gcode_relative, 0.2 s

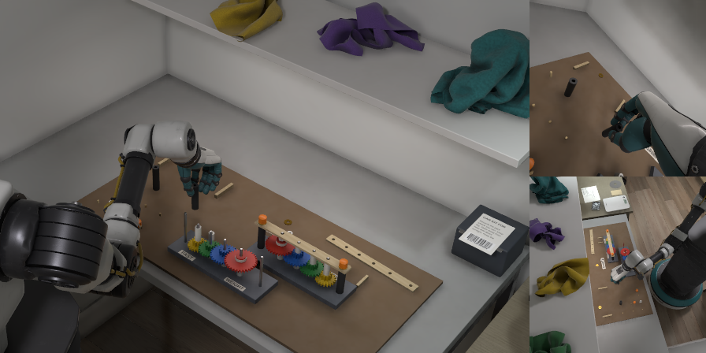R 646 -224 83, 0 0 -100, 96 -27 0, 8, tips 15 35 124, 21 57 126, 4 58 125, -13 52 122, -27 54 110. Base. Camera -853 -563 1263, 80 10 -60, 16 -99 5

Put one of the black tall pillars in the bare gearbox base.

G91 G1 X-24.1 Y-20.5 Z15.9 A0.1 B0.0 C-3.1 S0.0
